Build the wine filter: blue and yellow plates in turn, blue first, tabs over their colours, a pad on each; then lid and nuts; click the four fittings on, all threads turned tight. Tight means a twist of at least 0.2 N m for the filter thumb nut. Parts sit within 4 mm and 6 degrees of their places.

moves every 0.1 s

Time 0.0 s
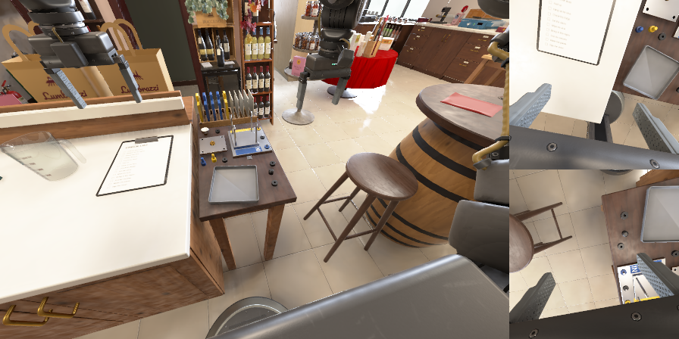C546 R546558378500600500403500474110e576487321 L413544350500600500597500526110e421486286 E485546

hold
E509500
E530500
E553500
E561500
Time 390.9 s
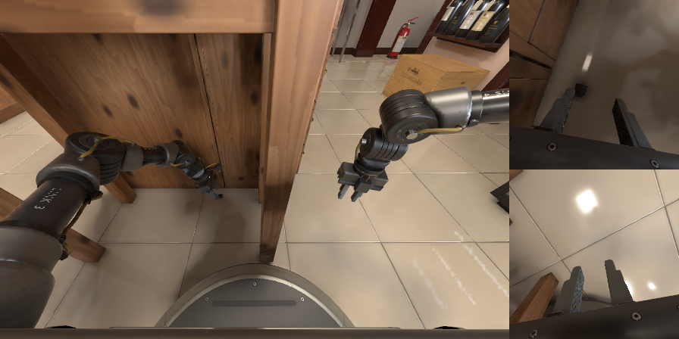C546 R573615332500600500597500475030e621518305 L454667374534594505516500401052e405566325 E500546

hold
L501502501
L501506502
L501512503
L501516505
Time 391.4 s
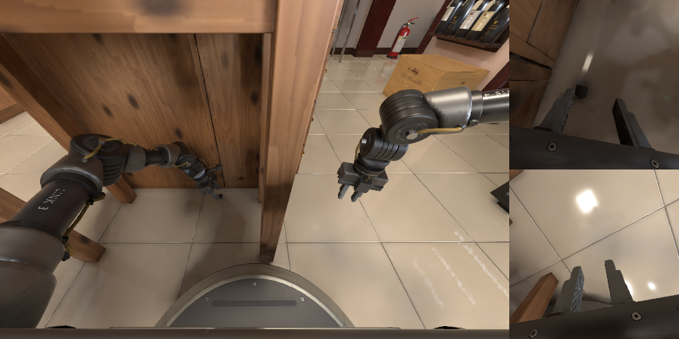C546 R573615332500600500597500475030e621518305 L454670375534594505516500401052e406567325 E500546

L501519506
L501519506501499500500
L500517503
L500513502
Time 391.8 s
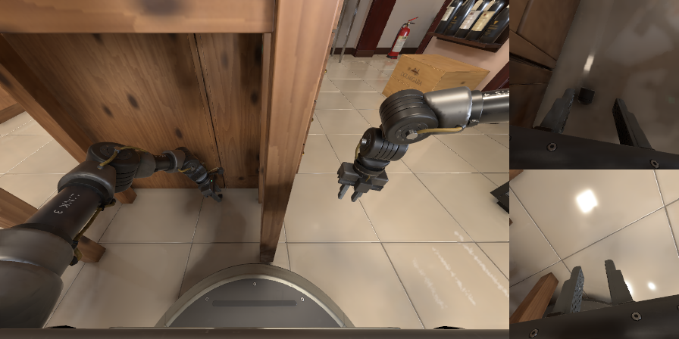C546 R573615332500600500597500475030e621518305 L454677377534594506516500401052e411574325 E500546

L500511501
L500510500
L500508500
L500504500
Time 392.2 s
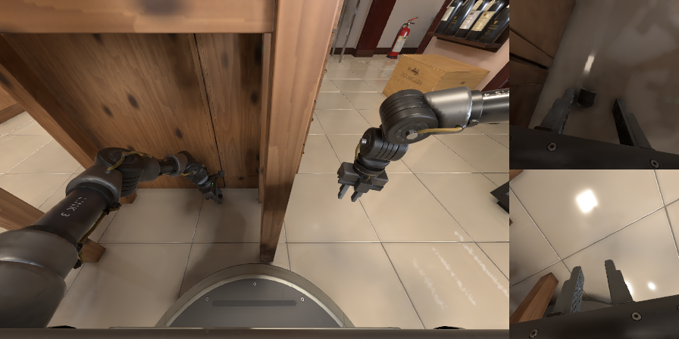C546 R573615332500600500597500475030e621518304 L454681377534594506516500401052e413577324 E500546

hold
hold
L500500500
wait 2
L501500500500500500460
L500500500500500500460
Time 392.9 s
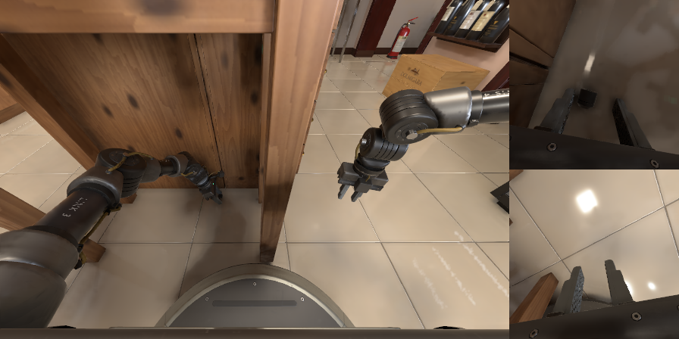C546 R573615332500600500597500475030e621518305 L454681377534594506517500401052e413577324 E500546

L500500500500500500460
L500500500500500500460
L500500500500500500471
hold
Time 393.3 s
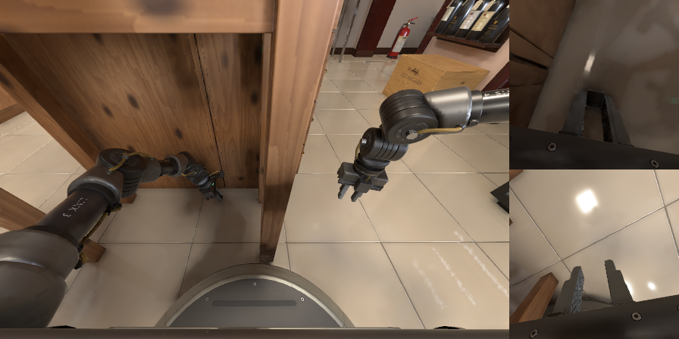C546 R573615332500600500597500475030e621518305 L454681377534594506517500401021e413577324 E500546

hold
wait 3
L500497499
L500493498e497490503
L500485497e491484502
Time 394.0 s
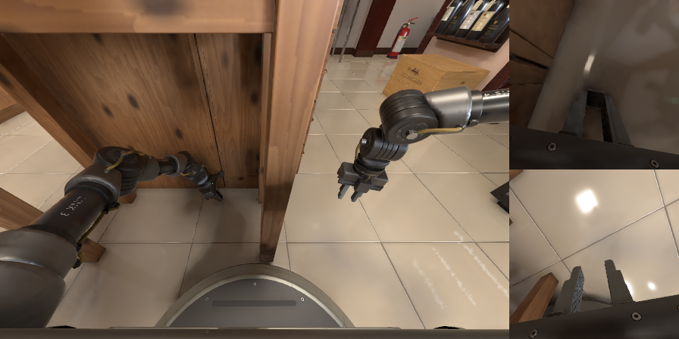C546 R573615332500600500597500475030e621518304 L454680376534594506516501401021e412576325 E500546

L501479495
L503475490499501501500
L507473484499502503500
L511472478499504505500
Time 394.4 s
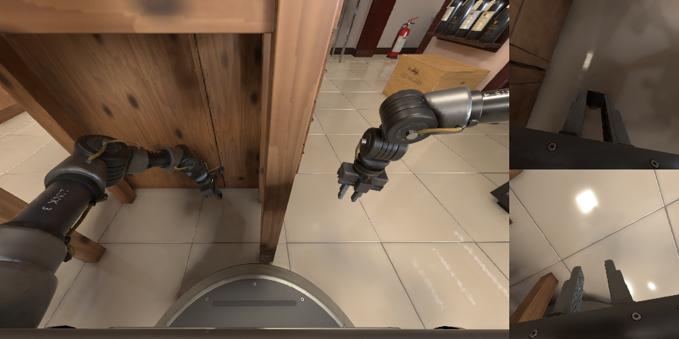C546 R573615332500600500597500475030e621518305 L456670372531595505515501401021e407568325 E500546

L516472472499505507500
L518472470499505508500
L518472469499505508500e508471505
L517472469499505508500e511471505
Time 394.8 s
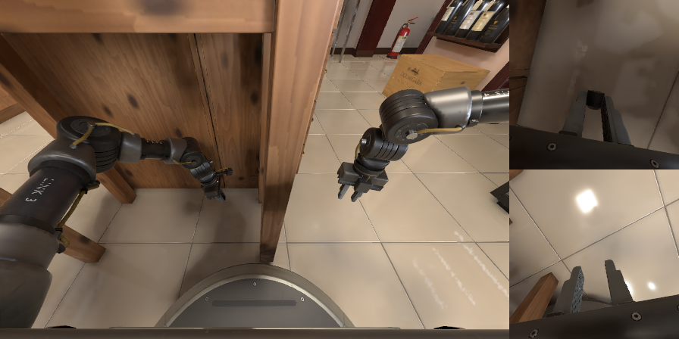C546 R573614332500600500597500475030e621518305 L463659360522598503508501400021e407557326 E500546

L517472469499505508500e513472505
L517472470499504507500e516475503
L517472470499504507500e519474504
L517474470499505508500
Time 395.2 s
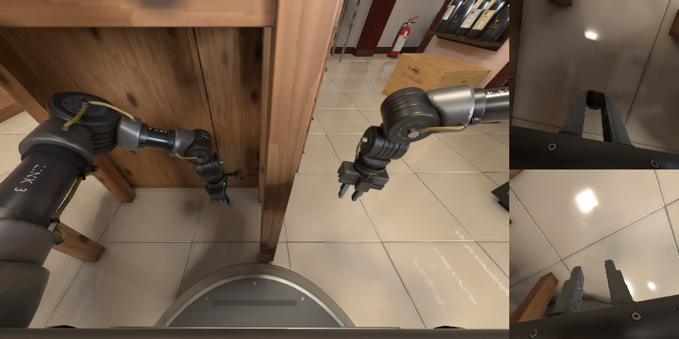C546 R573614331500600500597500474030e621518304 L469648348512599501502501400021e412546328 E500546

L515475474499505507500
L511484480499503505500
L508488487499502503500
L504494494
